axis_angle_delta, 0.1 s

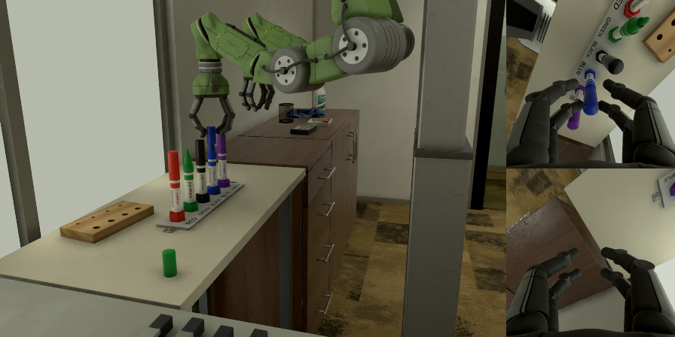R 442 -352 204, 0 0 -100, 50 87 0, 31, tips 19 -24 147, 18 24 146, -18 23 147, -18 -23 146. L 442 22 185, 1 1 -100, 86 50 2, 35, tips 19 26 147, 18 -25 147, -18 -18 144, -18 19 144. Base. Camera -64 1125 398, 33 -91 -25, -94 -33 -2

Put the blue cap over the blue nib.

right position: 0.0 0.0 0.0; rotation: -0.97 0.25 0.01 0.1; gripper: 3.1; thumb: 0.0 0.1 -0.1; index: 0.0 0.0 0.0; middle: 0.0 0.0 0.0; ring: 0.0 0.0 0.0
left position: 0.0 0.0 -1.4; gripper: 3.5; thumb: 0.0 0.0 -0.1; index: 0.0 0.0 0.0; middle: 0.0 0.5 -0.2; ring: 0.0 -0.5 -0.2
base: 0.0 0.0 0.0
